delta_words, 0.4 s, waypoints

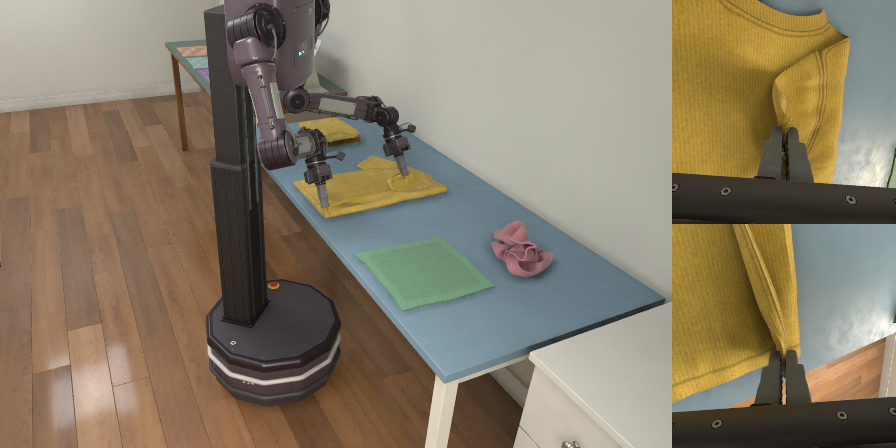R -17 869 1628, 22 86 -47, 36 -52 -78, 3. L 264 857 1854, 32 85 -42, 34 -51 -79, 3. Base. Camera 1686, 1 50 87, 100 -2 0

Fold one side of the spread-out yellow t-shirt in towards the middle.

R down 4 away 2 tipnear 3 tipright 1 close 3 L left 2 down 14 away 4 tipnear 3 tipright 2 open 2 B500500500
